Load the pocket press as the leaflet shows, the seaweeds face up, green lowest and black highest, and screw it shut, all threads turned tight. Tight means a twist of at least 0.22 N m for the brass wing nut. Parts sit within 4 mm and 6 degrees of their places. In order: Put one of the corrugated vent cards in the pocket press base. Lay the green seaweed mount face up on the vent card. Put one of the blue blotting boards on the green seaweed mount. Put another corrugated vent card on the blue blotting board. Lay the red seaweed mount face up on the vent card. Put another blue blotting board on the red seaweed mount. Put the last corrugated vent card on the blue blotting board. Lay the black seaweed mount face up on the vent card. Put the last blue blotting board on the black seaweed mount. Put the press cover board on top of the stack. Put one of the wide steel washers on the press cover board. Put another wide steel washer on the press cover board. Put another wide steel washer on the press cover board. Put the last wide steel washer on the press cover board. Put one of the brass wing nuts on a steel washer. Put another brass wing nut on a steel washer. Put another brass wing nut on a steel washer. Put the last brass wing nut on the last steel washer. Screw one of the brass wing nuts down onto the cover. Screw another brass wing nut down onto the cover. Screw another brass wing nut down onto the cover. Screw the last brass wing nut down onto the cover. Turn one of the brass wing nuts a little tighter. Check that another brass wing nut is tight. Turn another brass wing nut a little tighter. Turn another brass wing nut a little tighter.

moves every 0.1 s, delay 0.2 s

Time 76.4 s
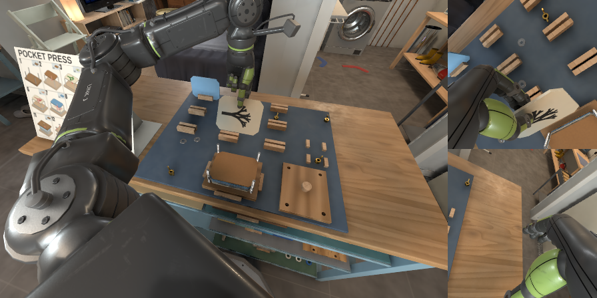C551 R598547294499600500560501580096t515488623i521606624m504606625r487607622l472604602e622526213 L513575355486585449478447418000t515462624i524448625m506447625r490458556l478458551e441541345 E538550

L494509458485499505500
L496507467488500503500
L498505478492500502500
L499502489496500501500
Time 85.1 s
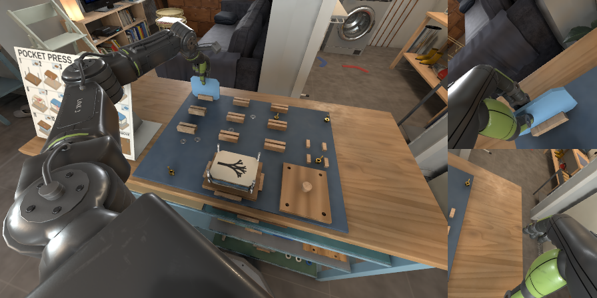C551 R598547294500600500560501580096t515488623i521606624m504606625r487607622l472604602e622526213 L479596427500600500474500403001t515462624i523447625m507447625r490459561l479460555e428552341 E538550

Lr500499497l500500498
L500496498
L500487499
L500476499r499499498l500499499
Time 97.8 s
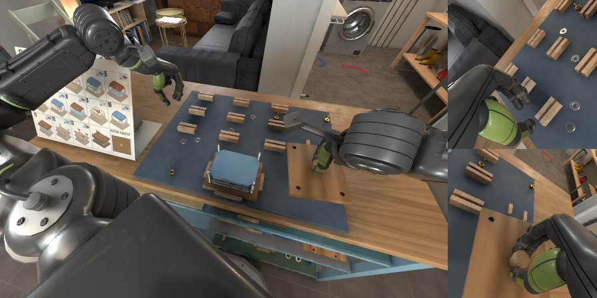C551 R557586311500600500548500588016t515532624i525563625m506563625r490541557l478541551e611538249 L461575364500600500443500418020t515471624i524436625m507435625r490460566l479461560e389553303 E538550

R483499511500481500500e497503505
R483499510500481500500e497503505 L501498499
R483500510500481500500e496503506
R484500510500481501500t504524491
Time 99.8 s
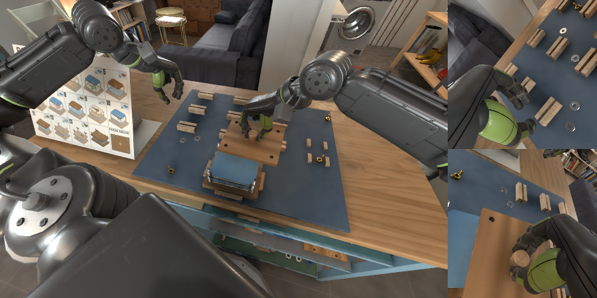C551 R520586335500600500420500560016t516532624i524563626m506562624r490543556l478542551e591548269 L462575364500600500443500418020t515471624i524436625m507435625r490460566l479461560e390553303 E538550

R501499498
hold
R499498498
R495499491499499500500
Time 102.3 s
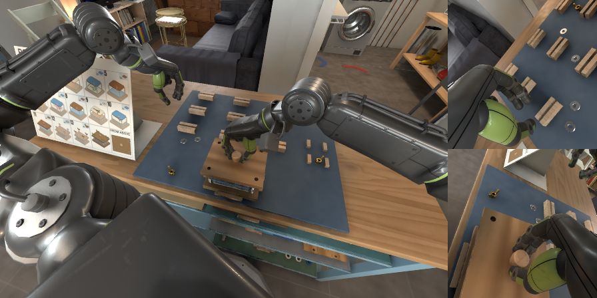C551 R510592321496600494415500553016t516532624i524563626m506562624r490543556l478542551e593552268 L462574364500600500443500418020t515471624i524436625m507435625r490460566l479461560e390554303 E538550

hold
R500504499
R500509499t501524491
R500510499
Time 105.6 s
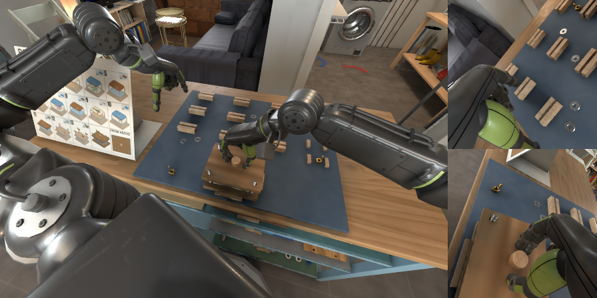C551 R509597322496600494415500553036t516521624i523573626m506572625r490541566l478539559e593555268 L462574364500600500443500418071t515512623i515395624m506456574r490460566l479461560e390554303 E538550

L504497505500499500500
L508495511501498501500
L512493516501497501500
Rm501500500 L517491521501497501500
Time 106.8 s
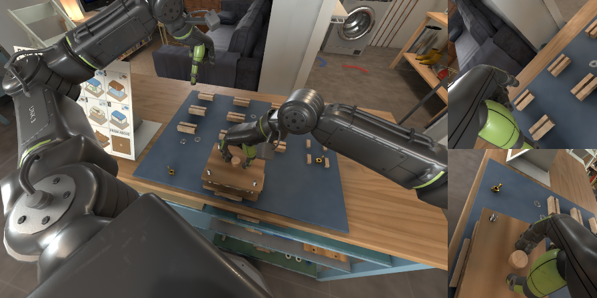C551 R509597322496600494415500553036t516521624i523573626m507572625r490541566l478539559e593554267 L487566387498600503456501410072t515512623i515395624m506456574r490460566l479461560e412546331 E538550

L551494512501493499500e549501523
L549496507501494498500
L545497504501494498500
L540498501501495499500
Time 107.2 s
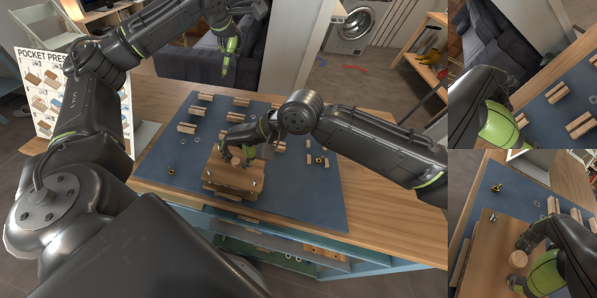C551 R509598321497600494415500553036t516521624i523573626m506572625r490541566l478539559e592555267 L508564394499600503465502406072t515512623i515395624m506456574r490460566l479461560e432545342 E538550

L535499498501496499500e535502507
L529500497500497499500
Rm501500500 L521500497500497499500
L512499498
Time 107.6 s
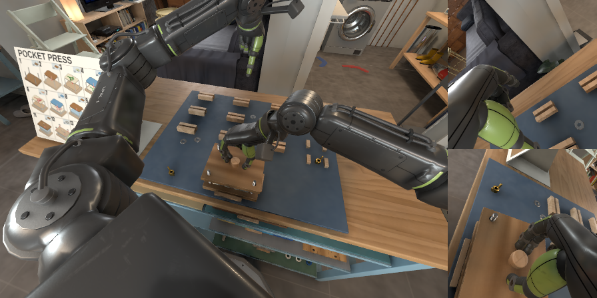C551 R509598321496600494415500553036t516521624i523573626m506572625r490541566l478539559e592555267 L526564395500600503472503404072t515512623i515395624m506456574r490460566l479461560e452545347 E538550

hold
hold
hold
hold
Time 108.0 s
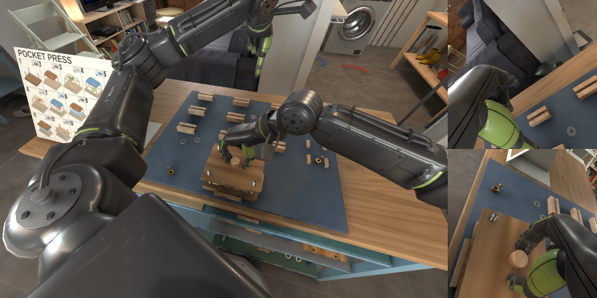C551 R509598321496600494415500553036t516521624i523573626m507572625r490541566l478539559e592555268 L529564395501600503474503403072t515512623i515395624m506456574r490460566l479461560e455545347 E538550

Rm499500500
hold
Lt500498501i500503501
R500493499 L501502498t500489501i500517498
R501484499 L501508498t500489501
R509480500500499500500 L500521498t500487501i500514493
R520481501501496500500 L499535498i501513484
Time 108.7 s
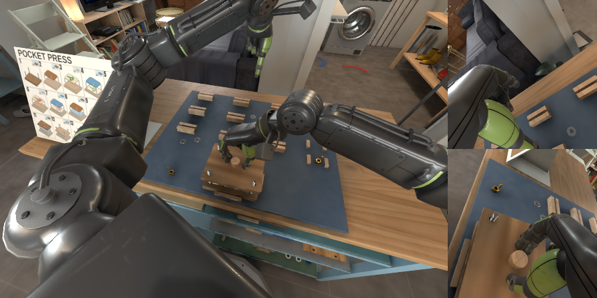C551 R509596321496600494415500553036t516521624i523573626m506572625r490541566l478539559e592553268 L530565395501600503474503403061t515507624i515406624m506456574r490460566l479461560e454545348 E538550

R534485503501494500500 L500545498i501512486
R546489505501493499500 L501548499t500499497i501510491
R552493506501492499500 L501548498t501496493i501502498
R552493506502492499500e516500486 L500547498500500499500t501490486i501504500
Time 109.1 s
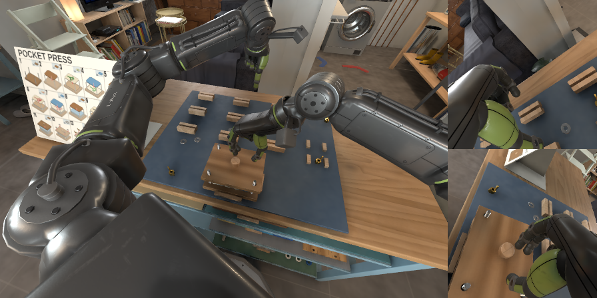C551 R517590323497600495413500549036t516521624i523573626m506572625r490541566l478539559e596552265 L529579395501600503474503403042t515496625i516423610m506456574r490460566l479461560e452552348 E538550

R552493505502492499500 L499544498t500489484e495517498
R551492505501492499500 L499538498t500490488e497513498
R551493505501492500500 L500530498t500493495
R549493505502492499500 L501523499t500500501i500503499m500500499l500500499
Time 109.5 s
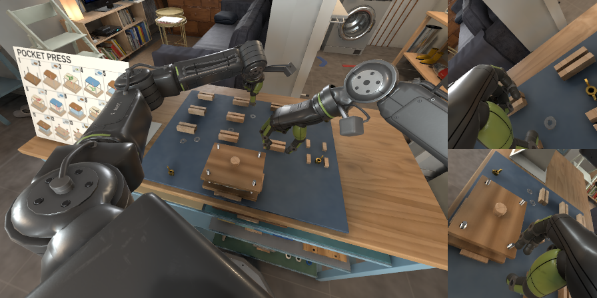C551 R542586326499600497407500537036t516521624i523573626m506572625r490541566l478539559e604552258 L529601395501600503474504403028t516485610i517428608m506456574r490460566l479461560e449561346 E538550

R540495504502494499500 L501513499t501496499i499500500m500501500l501500500
R528495503501496499500 Lt500498498i500502499m500500499
R515497501500497500500 Lt500499498i500498500m500500501
Lt500500499i500499500
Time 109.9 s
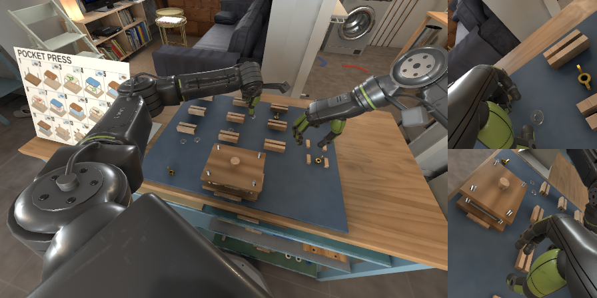C551 R559585329499600500404499529036t516521624i523573626m506572625r490541566l478539559e605553256 L529610395501600503474504404023t516481608i517430607m506457574r490460566l479461559e448564346 E538550

Lt501499500
hold
hold
hold
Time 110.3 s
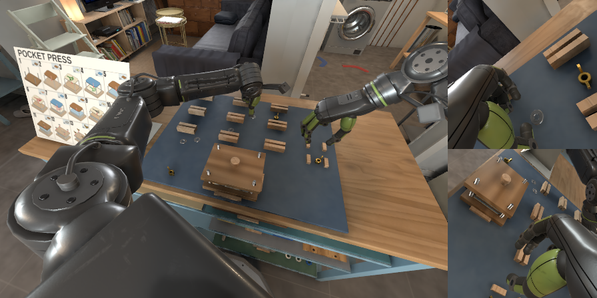C551 R563584329499600499404499526036t516521624i523573626m506572625r490541566l478539559e605552256 L529610395501600504474504404021t517478606i517429607m506457575r490460566l479461560e448564346 E538550

hold
L500498498
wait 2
L500506498
L500513498
L500517498
L500515498
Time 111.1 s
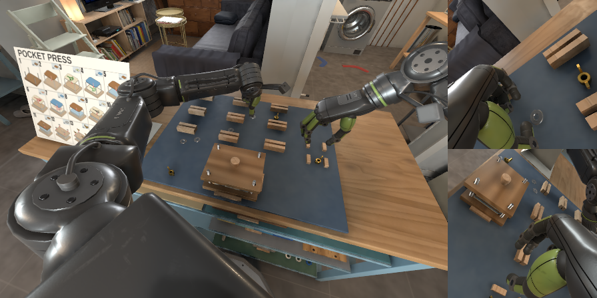C551 R563584329499600500404500526036t516521624i523573626m506572625r490541566l478539559e605552256 L529611395501600504474504404020t517478606i517429607m506457575r490460566l479461560e448565346 E538550

L500512498
L500508498
L500503499
hold
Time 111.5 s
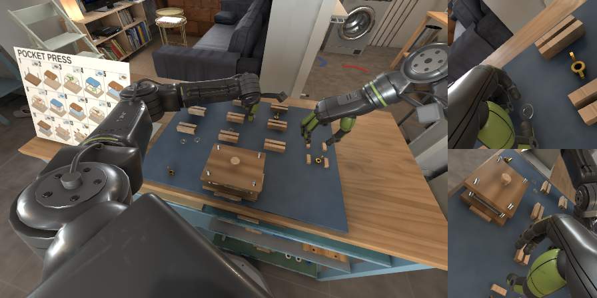C551 R563584329499600499404500526036t516521624i523573626m506572625r490541566l478539559e605552256 L529618394501600503474504404020t517478606i517429607m506457575r490460566l479461560e448568345 E538550

hold
hold
L500500499
Lt499499500
hold
Lt500495500i500505500
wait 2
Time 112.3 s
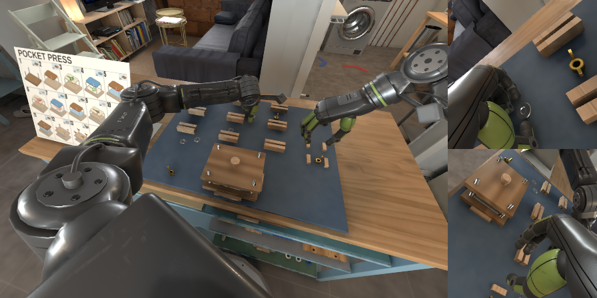C551 R563584329499600500404499526036t516521624i523573626m506572625r490541566l478539559e605552256 L529619394501600503474504404020t517478606i517429607m506457575r490460566l479461560e449568345 E538550

Li501505500
hold
Lt500502500i501505500
Li500505500
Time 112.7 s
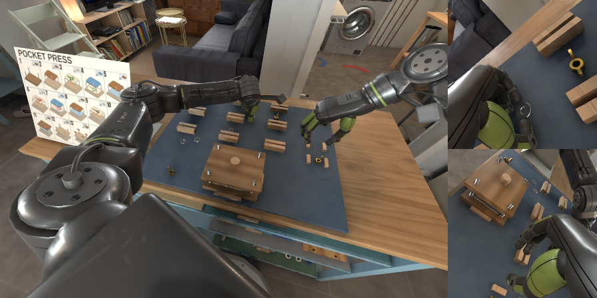C551 R563584329499600500404499526036t516521624i523573626m506572625r490541566l478539559e605552257 L529619394501600503474504404014t517474606i518435608m506457575r490460566l479461560e449568345 E538550

L500499499i500505500
Li500505500
Li501505500
Li501505500
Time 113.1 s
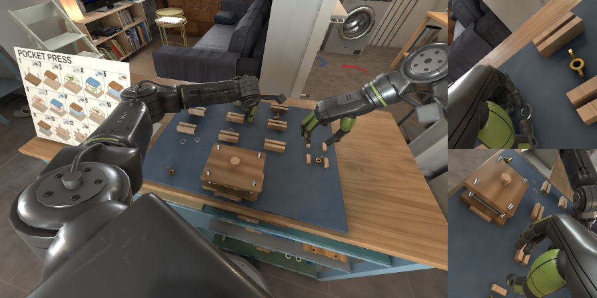C551 R563584329499600499404499526036t516521624i523573626m506572625r490541566l478539559e605552256 L529619394501600503474504403012t517475606i518440608m506457575r490460566l479461560e449568345 E538550

Lt500499500i500501499m500500499
L500500499t500496499i500502498m500500497r500499498l500499498
Lt500495499r500500497l500500497
L500500499i501504498m500500497
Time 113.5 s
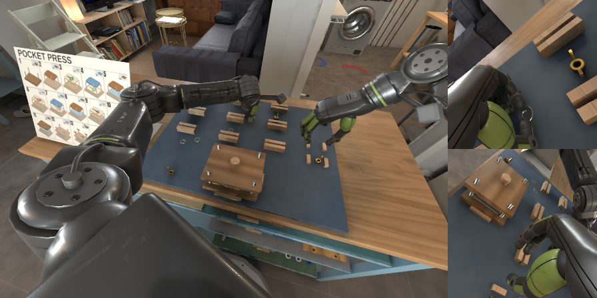C551 R563584329499600500404499526036t516521624i523573626m506572625r490541566l478539559e605552256 L529619394501600504474504404012t517477606i519443608m506457574r490460566l479461560e449568345 E538550

Lm500500497r500500497l500500497
Lm500500497r500500497
Lm500500497l501499498
Lm500500497r500500497l501499498
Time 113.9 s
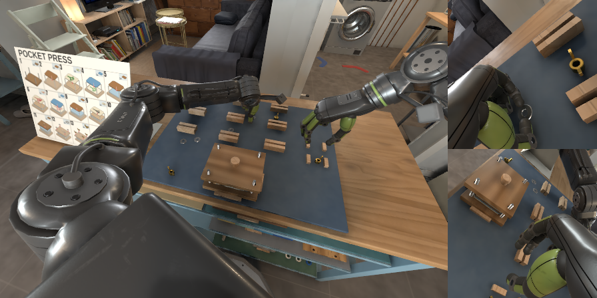C551 R563584330499600500404499526036t516521624i523573626m506572625r490541566l478539559e605552257 L529619394501600504474504404010t517474607i518441608m506456571r490460563l479461556e449568345 E538550

hold
Lm500500497r500499498l500499498
R500495499 L500498500
R500487498 L500493500
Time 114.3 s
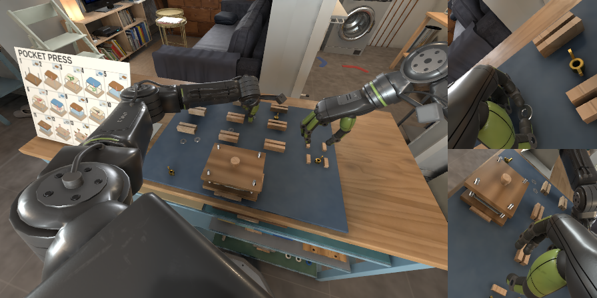C551 R563584330499600500404499526036t516521624i523573626m506572625r490541566l478539559e605552257 L529619394501600503474504404010t517474607i519441608m506456567r490460559l479460553e449568345 E538550

R503484497 L500484500m500499499r499499499l500500499
R508486496 L500473499
R516495494501500499500 L500462498
R525506491 L501452498
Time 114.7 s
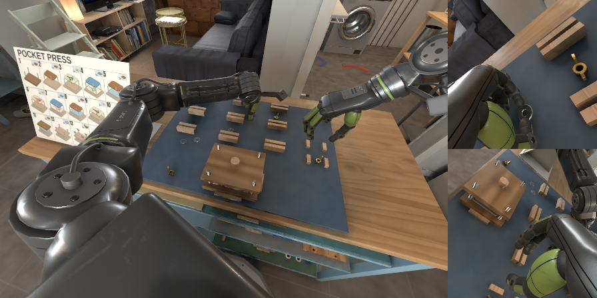C551 R564580329499600499403500526036t516521624i523573626m506572625r490541566l478539559e605550256 L529615394501600503474504403010t517474607i519441608m506456565r490459558l479459552e448567345 E538550

R526512491 L501446497
R521511493 L500444494
R512507496 L498454483500500501500e500479502
L497470465
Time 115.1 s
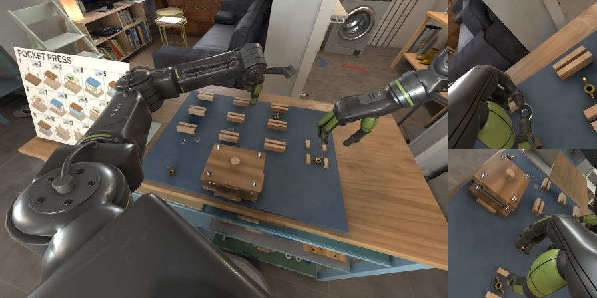C551 R573582327500600500404500526036t516521624i523573626m506572625r490541566l478539559e608552253 L529595394501600504474504403011t517474607i519441608m506455564r490459558l479459552e449561347 E538550

L495488451
L495500446
R500499498 L496506444
Re501495499 L496508445
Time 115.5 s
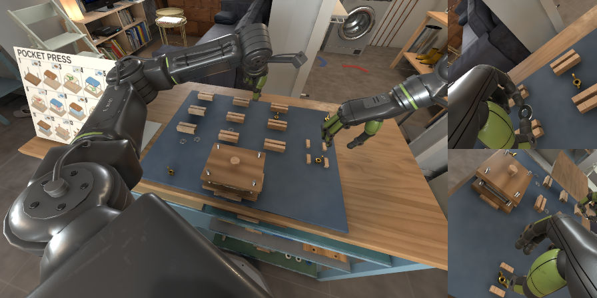C551 R575584326500600500403500526036t516521624i523573626m506572625r490541566l478539559e609553252 L528584378501600504474504403011t517474607i519441608m506455564r490459558l479459552e447555347 E538550

L496508444
L495508444
L496507444e514496502
L496507446e516484503
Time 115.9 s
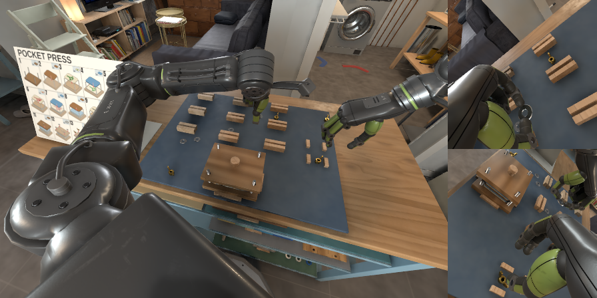C551 R575584326500600500403500526036t516521624i523573626m506572625r490541566l478539559e609551251 L526588353501600504474505404011t517474607i519441608m506455564r490459558l479459552e447557347 E538550

L496508456e516481502
L497509469e513486502
L499507482e508492501
Le504496500
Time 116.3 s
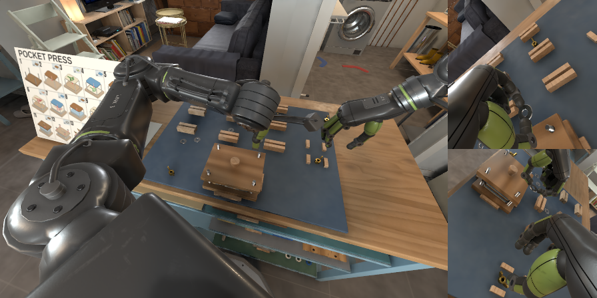C551 R575584326500600500403500526036t516521624i523573626m506572625r490541566l478539559e609552252 L525591336501600504474505404011t517474607i519441608m506455564r490459558l479459552e452553348 E538550

hold
hold
hold
hold
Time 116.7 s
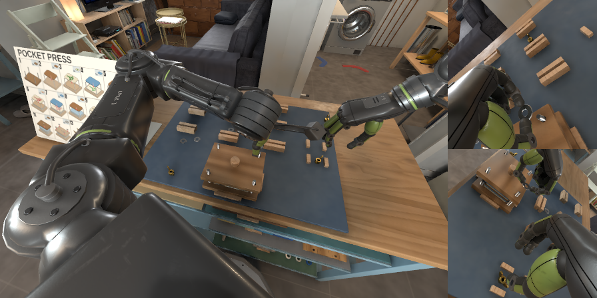C551 R575584326500600500403500526036t516521624i523573626m506572625r490541566l478539559e609551251 L525592333501600504474504403011t517474607i519441608m506455564r490459558l479459552e454550348 E538550

hold
L500500499
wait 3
L501504496500500501500
L503508494499500502500e509499500
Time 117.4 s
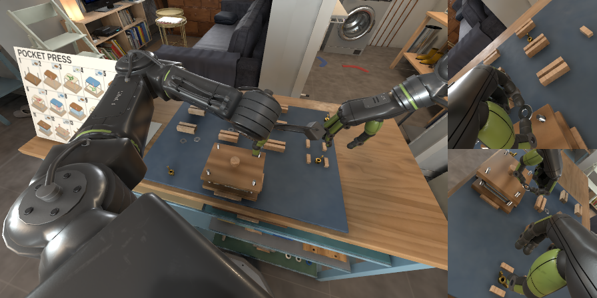C551 R575584326500600500403500526036t516521624i523573626m506572625r490541566l478539559e609551251 L525593333501600504474504403011t517474607i519441608m506455564r490459558l479459552e454550348 E538550

L505509493499500502500e510496501
Re500499499 L505508494499500502500e510494500
L502506497e505496500
Re499503501 L499503500e500495499
